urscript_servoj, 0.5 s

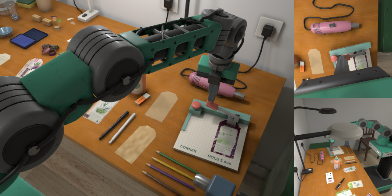R joints 15 63 6 40 -5 67 -20, 717 -165 849, 7 1 -100, 15 -99 0, 0. Torso joints 516. Camera 100 -328 1467, 58 39 -72, 55 -84 -2
servoj([0.2688, 1.0968, 0.1080, 0.7038, -0.0861, 1.1637, -0.3421])
rq_move(255)
set_torso([0.516])

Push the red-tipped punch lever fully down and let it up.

servoj([0.2614, 1.1400, 0.1244, 0.6936, -0.0758, 1.1137, -0.3459])
